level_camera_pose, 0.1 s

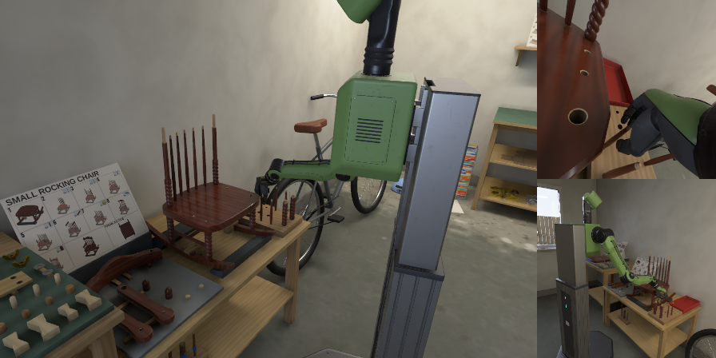R -10 729 1473, -3 100 6, -42 -7 91, 29, tips 15 25 124, 24 68 125, 6 69 125, -10 40 66. Base. Camera 838, 1 39 92, 100 -3 0
R498682618497600506458493591029t500500500i500500500m500500500r500500500 B500500500

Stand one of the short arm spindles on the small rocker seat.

R498691618496600507453493588030r500501499
